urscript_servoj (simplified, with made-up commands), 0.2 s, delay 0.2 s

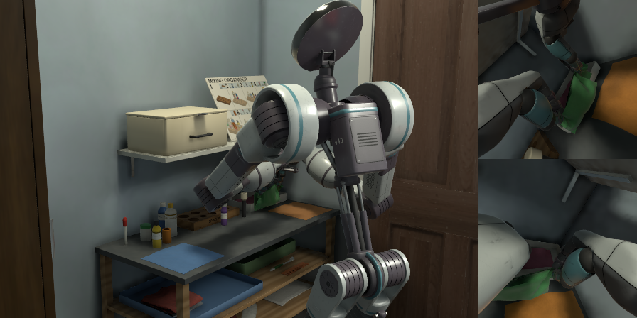R joints 46 25 -11 94 17 -70 25, 842 -311 120, 20 8 -98, 97 -19 18, 0, tips 21 51 151, 29 69 154, 6 67 153. L joints 70 7 -69 87 -1 -76 50, 791 -184 110, 35 15 -93, -91 29 -29, 0, tips 20 -44 153, 29 -60 154, 6 -57 152. Torso joints 511. Base. Camera -1296 1068 718, 86 -47 -19, -48 -88 0
right: servoj([0.8033, 0.4315, -0.1991, 1.6431, 0.2901, -1.2171, 0.4410])
right: rq_move(255)
right: set_thumb([0.021, 0.051, 0.151])
right: set_index([0.029, 0.069, 0.154])
right: set_middle([0.006, 0.067, 0.153])
left: servoj([1.2164, 0.1180, -1.1960, 1.5121, -0.0130, -1.3205, 0.8695])
left: rq_move(255)
left: set_thumb([0.020, -0.044, 0.153])
left: set_index([0.029, -0.060, 0.154])
left: set_middle([0.006, -0.057, 0.152])
set_torso([0.511])
set_base([0.000, 0.000, 0.0000])

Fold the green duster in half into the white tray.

right: servoj([0.8429, 0.4071, -0.2052, 1.5426, 0.2864, -1.1226, 0.4212])
right: set_thumb([0.022, 0.057, 0.149])
right: set_index([0.029, 0.063, 0.151])
right: set_middle([0.006, 0.068, 0.153])
left: servoj([1.2311, 0.0906, -1.1969, 1.4072, -0.0472, -1.2399, 0.8694])
left: set_thumb([0.023, -0.057, 0.149])
left: set_index([0.029, -0.051, 0.151])
set_base([0.000, 0.000, 0.0003])
